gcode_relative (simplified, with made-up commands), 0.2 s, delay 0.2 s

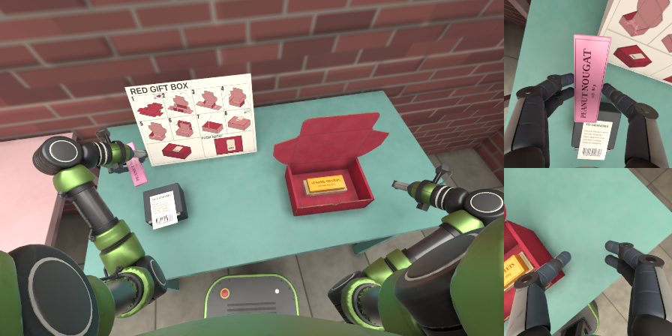R 387 -507 126, 46 -23 -86, -47 -88 -1, 50, tips 0 -34 146, 12 33 147, -12 33 146. L 503 364 159, 36 6 -93, 34 -94 7, 37, tips 0 28 145, 12 -26 146, -12 -26 146. Base. Camera 99 -3 796, 50 -2 -86, -4 -100 0

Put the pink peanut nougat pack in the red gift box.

T2 G91 G1 X-16.5 Y-42.8 Z7.9 A-0.8 B0.9 C-0.4 S21.8
